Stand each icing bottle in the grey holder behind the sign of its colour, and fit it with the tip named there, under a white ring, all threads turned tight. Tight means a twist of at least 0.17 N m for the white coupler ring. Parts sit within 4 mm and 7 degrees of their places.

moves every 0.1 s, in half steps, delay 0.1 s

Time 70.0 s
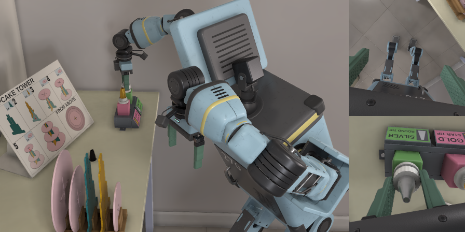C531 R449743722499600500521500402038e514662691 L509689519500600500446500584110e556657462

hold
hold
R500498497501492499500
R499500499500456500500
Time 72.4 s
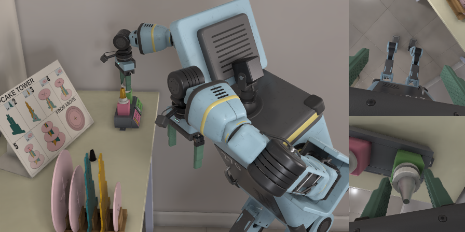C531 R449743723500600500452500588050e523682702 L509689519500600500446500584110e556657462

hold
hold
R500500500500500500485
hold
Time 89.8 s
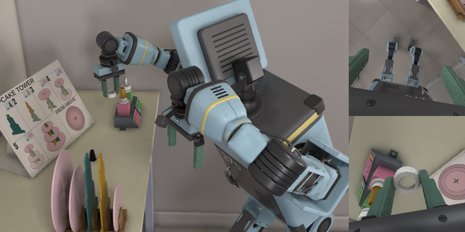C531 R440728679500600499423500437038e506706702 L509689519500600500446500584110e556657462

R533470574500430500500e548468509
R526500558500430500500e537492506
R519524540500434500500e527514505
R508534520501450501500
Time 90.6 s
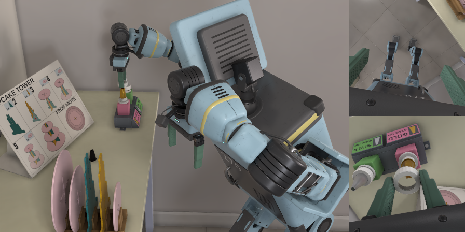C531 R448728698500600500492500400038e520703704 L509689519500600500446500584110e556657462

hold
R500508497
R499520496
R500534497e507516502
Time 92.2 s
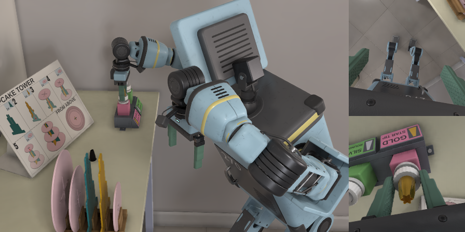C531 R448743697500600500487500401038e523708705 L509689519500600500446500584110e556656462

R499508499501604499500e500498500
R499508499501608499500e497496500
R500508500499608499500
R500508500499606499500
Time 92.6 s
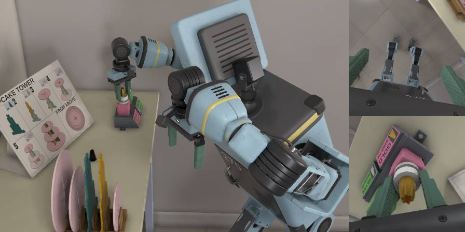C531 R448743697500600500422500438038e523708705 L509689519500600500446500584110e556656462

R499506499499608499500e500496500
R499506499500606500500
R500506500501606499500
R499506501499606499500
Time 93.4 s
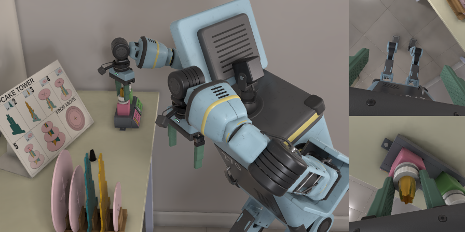C531 R448743697499600500440499580038e522709705 L509689519500600500446500584110e556656462

R499506501499606499500
R500506500501606499500
R500506500500608500500e500500500
R500506500499608499500
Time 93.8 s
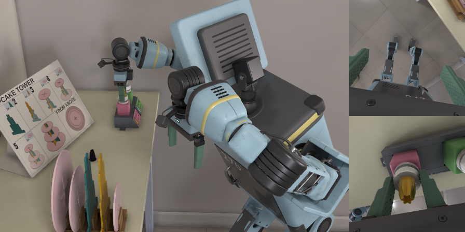C531 R448743697499600500516500599038e522709705 L509689519500600500446500584110e556656462

R500506500499606499500
R500506500501606499500e500496500
R500506500501606499500
R500506500499606499500
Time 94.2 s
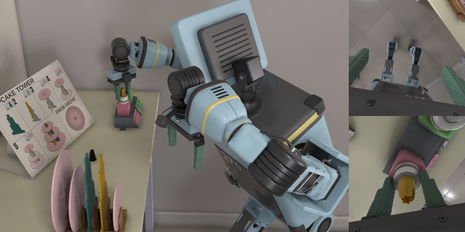C531 R448743697500600500582500557038e522709705 L509689519500600500446500584110e556656462

R501506501499606499500
R500506500500606500500e503500500
R500506500501608499500
R500506500500608497500
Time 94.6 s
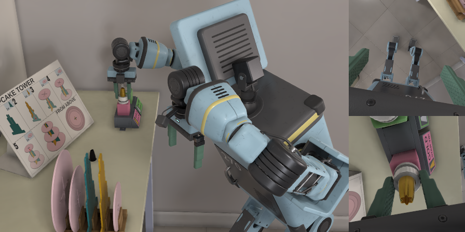C531 R448743697499600500598501482038e523709705 L509689519500600500446500584110e556656462

R500504500500608500500e500498500
R500504500501604499500
R500504500500580497500
R500504500500552500512
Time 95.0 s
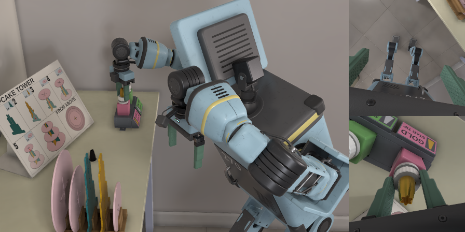C531 R448743697500600500558500419038e522709705 L509689519500600500446500584110e556656462

R500504500500528500500
hold
hold
R500500500500492500500
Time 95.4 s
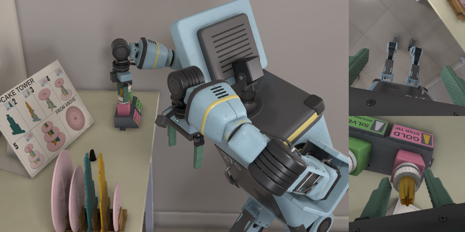C531 R448744697500600500543500410050e522710705 L509689519500600500446500584110e556656462

R500500500500456500500
R500500500500418500500e500496500
R500500500500402500500
R501498501500398500500
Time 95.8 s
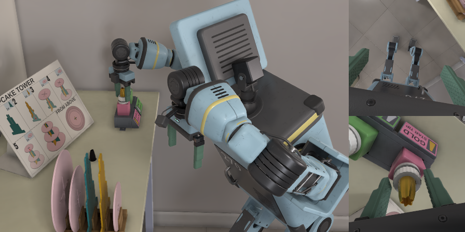C531 R448744697500600500576500435050e522709705 L509689519500600500446500584110e556657462

R501498501500396500500e500498500
R500500500499396499500
R500502500499398499500
R499500499499396501500e500498500
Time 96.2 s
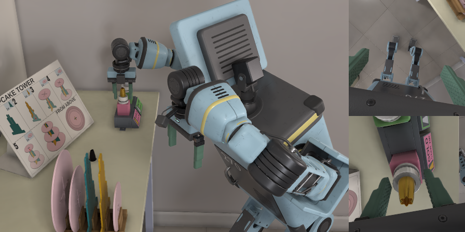C531 R448743697500600500600500507050e522709705 L509689519500600500446500584110e556657462

R500500500499398501500
R500500500500398500500
R500500500500396500500e497496500
R500500500500396500500
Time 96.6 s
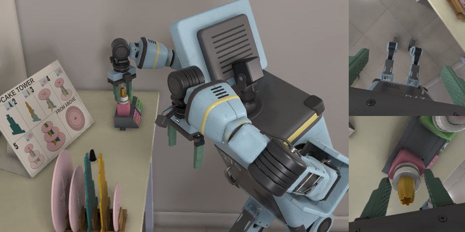C531 R448743697500600500566500575050e522709705 L509689519500600500446500584110e556657462

R500500500500398500500
R500500500500398500500e500498500
R500500500500398500500
R500500500500398500500
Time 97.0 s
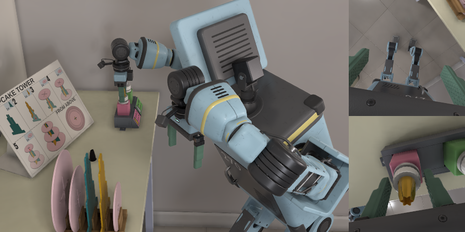C531 R448743697500600500494500600050e522709705 L509689519500600500446500584110e556656462

R500500500500398500500e500496500
R500498500500400500500
R500498500500424500500
R500500500500450500500
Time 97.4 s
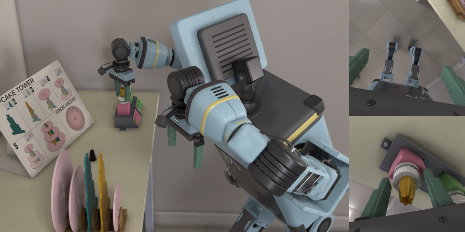C531 R448743697500600500428500569050e522708705 L509689519500600500446500584110e556657462

R500502500499474499500
hold
hold
R500500500500500500486
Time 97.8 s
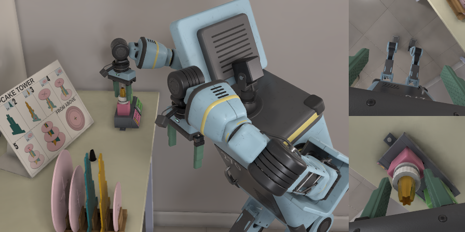C531 R448743697500600500417501556050e522709705 L509689519500600500446500584110e556656462

hold
hold
R500500500501502501496
hold
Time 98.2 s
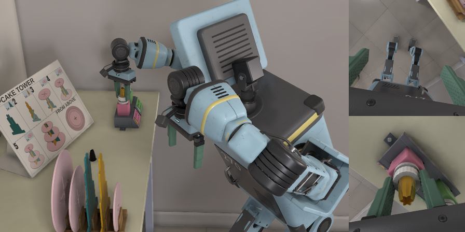C531 R448743697500600500417500556038e522709705 L509689519500600500446500584110e556656462

R500500500500500500500
hold
hold
R500500500500542500500
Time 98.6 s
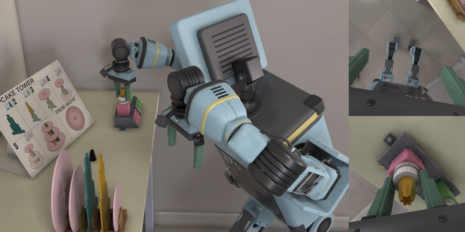C531 R448743697500600500418500557038e522709705 L509689519500600500446500584110e556656462

R500500500500584500500e500496500
R500500500500598500500
R500500500501598501500
R500500500501600499500
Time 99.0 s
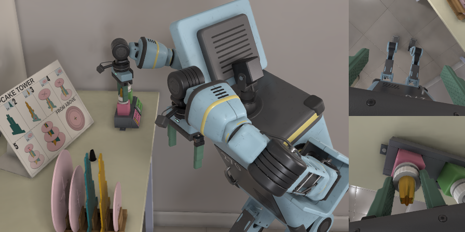C531 R448743697500600500463500593038e522709705 L509689519500600500446500584110e556657462

R500500500501600499500e497496500
R500500500500598500500
R500500500500598500500
R500500500501600499500e500500500
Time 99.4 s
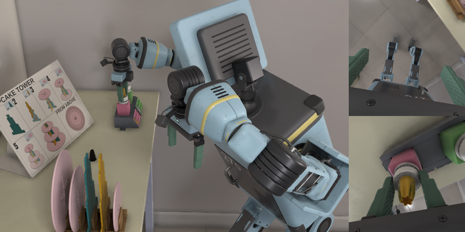C531 R448744697500600499537501593038e523709705 L509689519500600500446500584110e556656462

R500500500501600499500
R500500500501598499500
R500500500501598499500e497496500
R501500501501598499500
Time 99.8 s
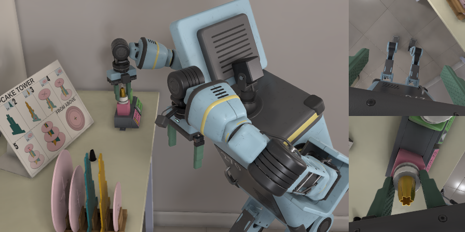C531 R448744697500600500590500543038e522709705 L509689519500600500446500584110e556657462

R503500500501600499500
R503500500500598500500e500498500
R501500499499600499500
R500500500500600497500
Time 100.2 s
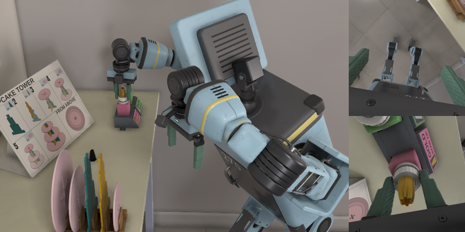C531 R448744697499600500595501469038e523709705 L509689519500600500446500584110e556656462

R500500500500596497500
R501500499499574499500e500496500
R501500499499548499512
R501500499499524499500
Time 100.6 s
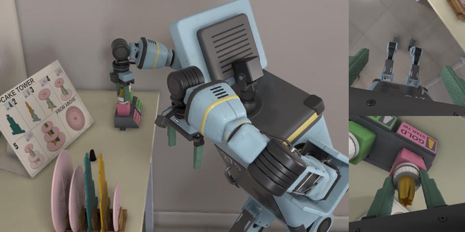C531 R448744697499600500559500419040e523709705 L509689519500600500446500584110e556657462

hold
hold
R500500500500492500500
R500500500500456500500
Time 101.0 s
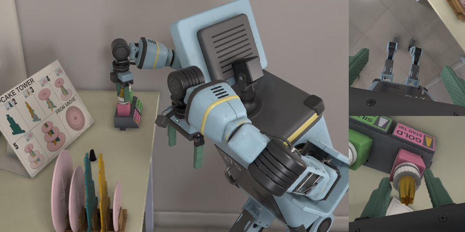C531 R448744697500600500554500416050e522709705 L509689519500600500446500584110e556657462

R500500500500418500500
R500500500500402500500
R500500500500400500500e500496500
R500500500500396500500
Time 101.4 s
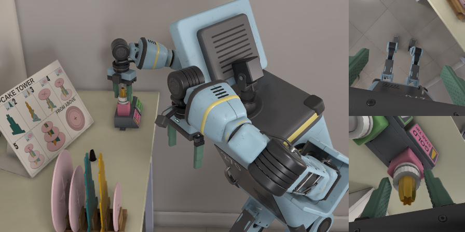C531 R448744697500600500592500461050e522710705 L509689519500600500446500584110e556657462

R501500501500398500500
R500500500499398501500e500498500
R500500500497398500500
R500500500500398500500
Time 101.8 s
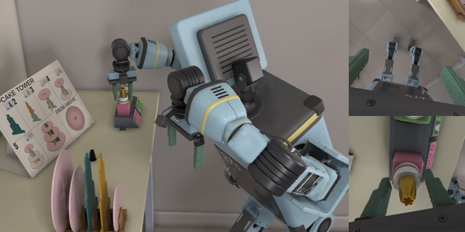C531 R448744697500600500593500538050e523709705 L509689519500600500446500584110e556657462

R500500500500398500500e497496500
R500500500500398500500
R500500500500398500500
R500500500500396500500e500498500
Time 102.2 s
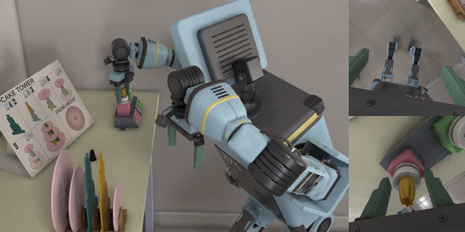C531 R448744697500600500540500592050e522709705 L509689519500600500446500584110e556657462

R500500500500398500500
R500500500500398500500
R500500500500398500500e500498500
R500500500500398500500
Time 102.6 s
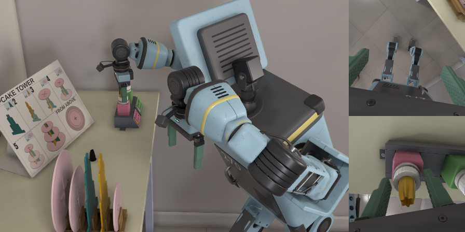C531 R448744697500600500463500593050e522709705 L509689519500600500446500584110e556656462

R500500500499402499500
R500500500497424500500
R500500500499448501500e500496500
R500500500501474501500
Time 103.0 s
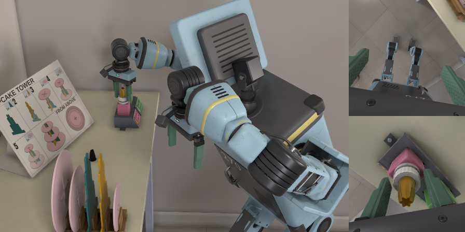C531 R448744697500600499415500552050e522709705 L509689519500600500446500584110e556656462

R500500500
hold
R500500500500502500486
R500500500
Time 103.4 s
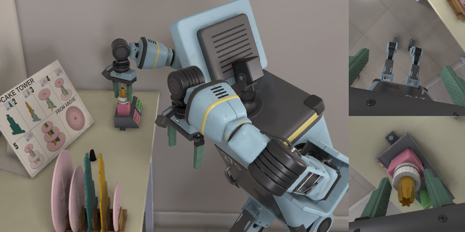C531 R448744697500600500411500546049e523709705 L509689519500600500446500584110e556657462

hold
R500500500500500500497
R500500500500506500500
R500500500500542500500
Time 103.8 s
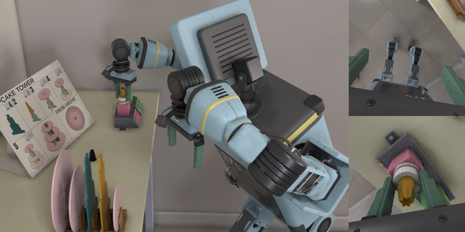C531 R448744697500600500412500547038e523709705 L509689519500600500446500584110e556657462

R500500500500580500500
R500500500500596500500e500498500
R500500500500598500500
R500500500500600500500
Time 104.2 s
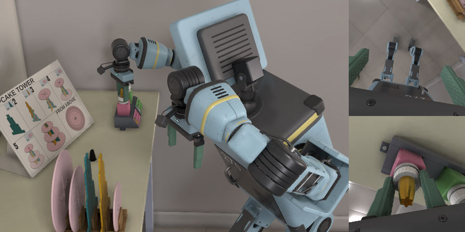C531 R448744697500600500452500588038e523709705 L509689519500600500446500584110e556657462

R500500500500600500500e500500500
R500500500500598500500
R500500500500598500500
R500500500500598500500e500498500
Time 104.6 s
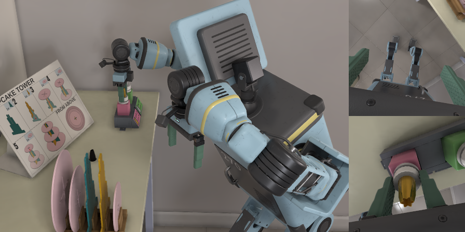C531 R448744697499600500525500597038e523709705 L509689519500600500446500584110e556656462

R500500500501600499500
R500500500501600499500
R500500500500600500500e500500500
R500500500500600500500
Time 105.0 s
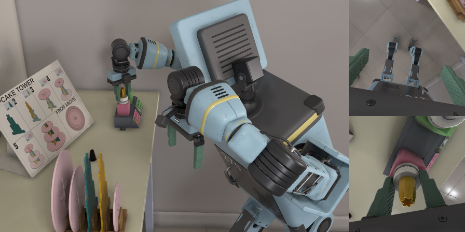C531 R448744697500600500585500553038e522709705 L509689519500600500446500584110e556657462

R500500500500598500500
R500500500500600500500e500498500
R500500500500598500500
R500500500500600500500
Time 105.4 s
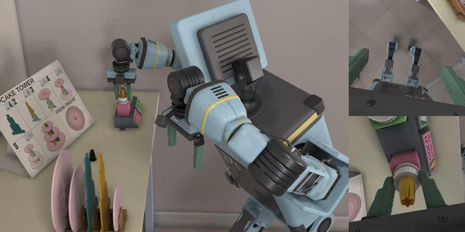C531 R448744697500600500598500481038e523709705 L509689519500600500446500584110e556656462

R500500500500596500500
R500500500501576499500e497496500
R500500500499548499500
R500500500499526499500
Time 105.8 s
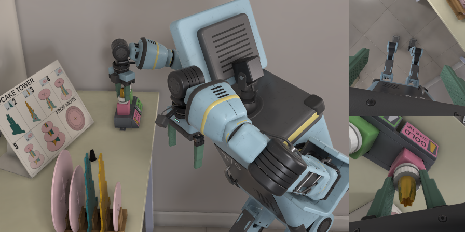C531 R448744697500600500569500428038e522709705 L509689519500600500446500584110e556656462

hold
hold
R499500499500502500516
hold
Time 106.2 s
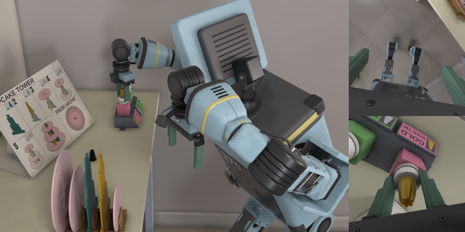C531 R448744697500600500564500423039e523709705 L509689519500600500446500584110e556656462

hold
hold
R501498501
R500488500
R500474500
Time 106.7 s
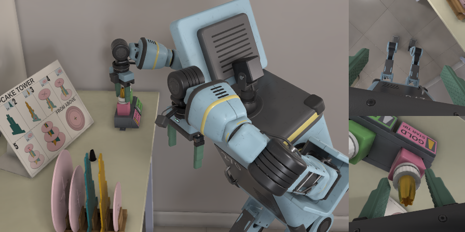C531 R448744697500600500564500423054e522709705 L509689519500600500446500584110e556656462

R500448500
R501426499
R510422487e484474498
R522430471e507460502
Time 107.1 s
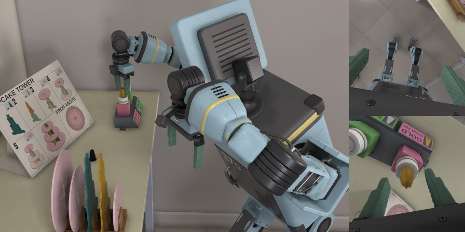C531 R448733697500600500563500423054e519708704 L509689519500600500446500584110e556656462

R542460446e525474503
R555492427e537494503
R558508425
R551508432
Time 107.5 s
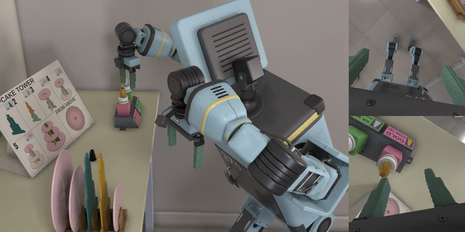C531 R456724686500600500564500423054e524703705 L509689519500600500446500584110e556657462

R536506451e520496500
R522504471e517486500
R510502485e508490500
hold
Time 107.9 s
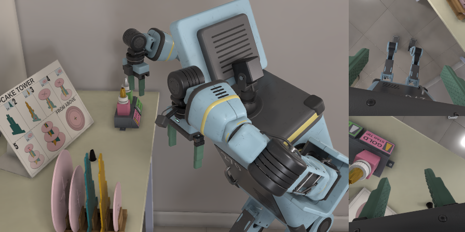C531 R465725675500600500564500423054e528702705 L509689519500600500446500584110e556656462

R500502500
hold
hold
hold
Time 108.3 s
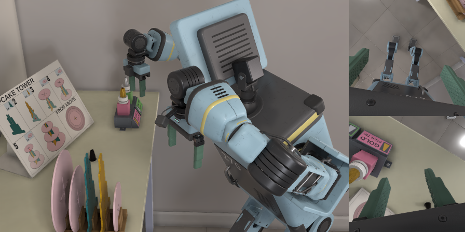C531 R465725674500600499564500423054e529702705 L509689519500600500446500584110e556656462

hold
hold
hold
hold
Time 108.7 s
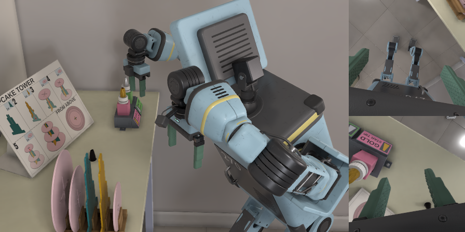C531 R465725674500600499564500423054e529702705 L509689519500600500446500584110e556656462

hold
hold
hold
hold
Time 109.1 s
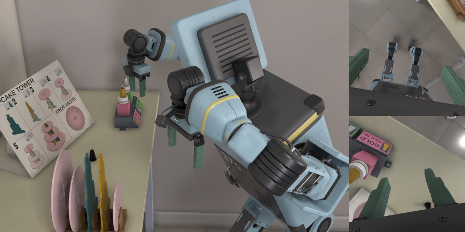C531 R465725674500600499564500423054e529702705 L509689519500600500446500584110e556656462

done
